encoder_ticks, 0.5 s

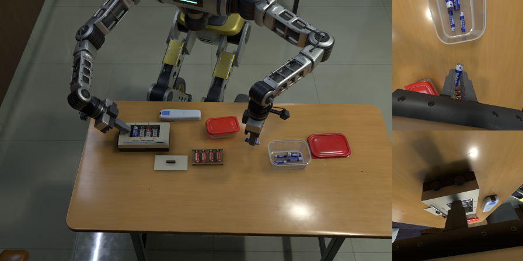R joints 68 20 -67 50 106 -84 -88, 536 -71 578, -22 61 -76, -94 -35 -1, 0. L joints 80 69 -84 97 84 -83 -61, 452 371 617, 8 -1 -100, 100 1 8, 13. Torso joints 107. Base. Camera 1350 530 1755, -59 -24 -77, -36 93 -1
2817,2279,1282,2615,3249,1093,1045,0,2957,2830,1093,3155,3008,1102,1357,13,107,0,0,2048

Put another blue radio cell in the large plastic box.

2811,2275,1276,2607,3241,1099,1042,0,2925,2888,1110,3008,3040,1085,1409,0,106,0,0,2048
